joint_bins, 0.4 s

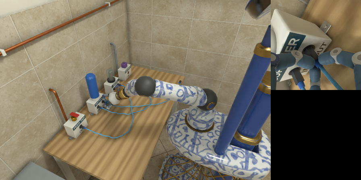R joints -39 63 -50 108 146 40 67, 695 10 49, 77 3 -64, -64 -2 -77, 9, tips 0 -11 128, 13 6 133, -12 5 133. Torso joints 531. Camera 80 756 907, 35 -70 -63, -91 -42 -3

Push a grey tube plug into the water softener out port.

114 110 120 155 130 129 122 27 128 121 131 139 133 134 116 134 135 128
